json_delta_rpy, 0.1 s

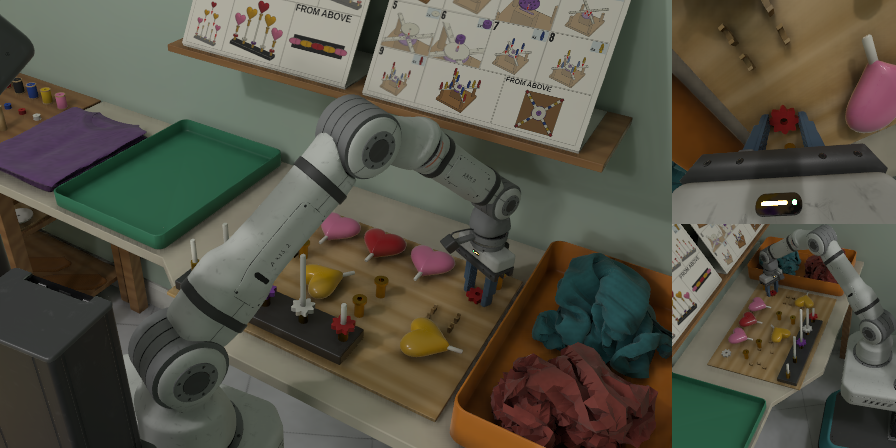R 581 -318 801, 0 0 -100, 57 82 0, 41. Base. Camera -497 -480 1685, 75 33 -57, 41 -91 2

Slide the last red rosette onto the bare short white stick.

{"arm": {"position": {"x": -2.0, "y": 5.5, "z": 10.0}, "grip": 0.28}}
